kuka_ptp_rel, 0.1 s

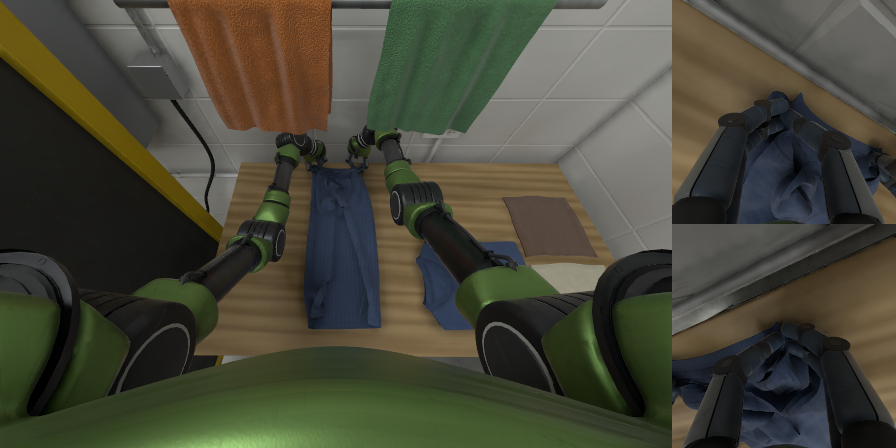R joints -6 51 37 38 -73 106, 755 -88 818, 0 0 -100, -29 -96 0, 0, tips 0 -10 146, 12 6 147, -12 10 147. L joints -7 36 63 35 -66 112, 754 81 826, 24 0 -97, 41 -91 10, 0, tips 0 5 145, 12 -4 146, -12 -6 145. Torso joints 563. Base. Head 0 62. Camera 99 0 1550, 47 0 -88, 0 -100 0

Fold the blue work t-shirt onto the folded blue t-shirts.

R: GRIP(0.0)
